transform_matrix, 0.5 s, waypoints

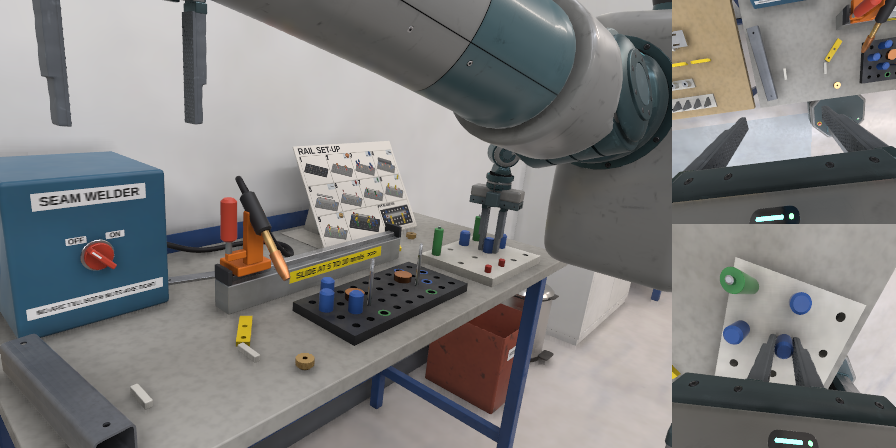R 465 -467 37, 0 0 -100, -99 -17 0, 28. L 419 509 399, 0 0 -100, 0 -100 0, 128. Base. Camera -98 726 444, 67 -69 -28, -71 -71 6
right matrix: 0.167 -0.986 -0.002 0.465 -0.986 -0.167 0.002 -0.467 -0.002 0.002 -1.000 0.037; gripper: 0.028
left matrix: 1.000 0.001 -0.002 0.419 0.001 -1.000 -0.001 0.509 -0.002 0.001 -1.000 0.399; gripper: 0.128
base: 0.000 0.000 0.000

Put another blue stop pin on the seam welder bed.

right matrix: 0.167 -0.986 -0.002 0.466 -0.986 -0.167 0.001 -0.467 -0.001 0.002 -1.000 0.063; gripper: 0.000
left matrix: 1.000 0.001 -0.002 0.419 0.001 -1.000 0.000 0.509 -0.002 0.000 -1.000 0.399
